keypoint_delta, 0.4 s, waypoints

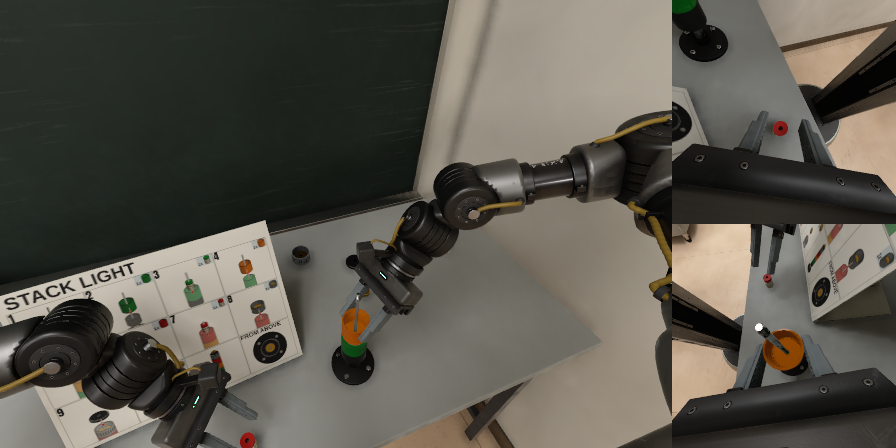R 36 505 311, -54 77 -34, -53 0 85, 49. L -151 586 163, 63 77 -14, -22 0 -97, 43. Base. Head -17 41. Camera 658, 0 66 75, 100 0 0

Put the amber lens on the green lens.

R500501499497500506503500495 L500500500500500500501500500 B500500500 E500500
